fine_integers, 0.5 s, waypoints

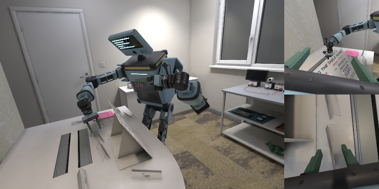R 569 -110 73, 1 47 -88, 93 -33 -16, 51. L 458 275 423, 13 -99 -7, -92 -9 -39, 110. Base. Camera 1046 737 580, -74 -60 -29, -61 79 -8
56870,-10997,7287,-22510,-15257,-3892,5106,45834,27494,42270,11515,-15139,15392,11000,0,0,0

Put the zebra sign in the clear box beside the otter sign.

57455,-9383,1485,-22588,-15183,-3933,5097,45887,27483,42271,11515,-15134,15391,11000,9,9,0
